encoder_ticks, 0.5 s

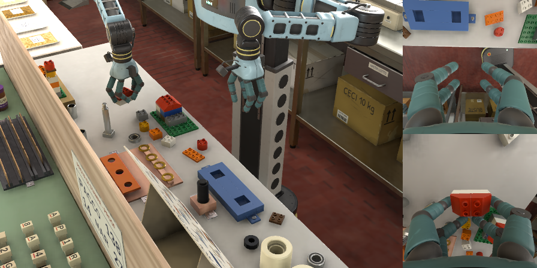R joints 92 27 -106 93 -89 75 65, 474 -77 77, 0 0 -100, -100 -1 0, 57, tips 18 -35 131, 19 39 131, -19 11 126, -19 -12 126. L joints 95 84 -87 123 -85 96 -66, 380 341 195, 0 0 -100, -25 -97 0, 40, tips 19 28 131, 19 -28 131, -19 -28 131, -19 28 131. Torso joints 756. Base. Camera 1279 1099 899, -57 -59 -57, -71 70 -2
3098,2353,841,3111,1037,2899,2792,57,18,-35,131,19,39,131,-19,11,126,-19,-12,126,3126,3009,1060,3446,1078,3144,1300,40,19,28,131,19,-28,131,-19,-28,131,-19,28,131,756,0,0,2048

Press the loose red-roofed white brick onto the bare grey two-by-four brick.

3098,2359,841,3115,1036,2897,2791,43,18,-24,130,19,22,129,-19,16,128,-19,-17,129,3127,3006,1061,3449,1079,3146,1306,39,19,28,131,19,-28,131,-19,-28,131,-19,27,130,756,19,105,2049
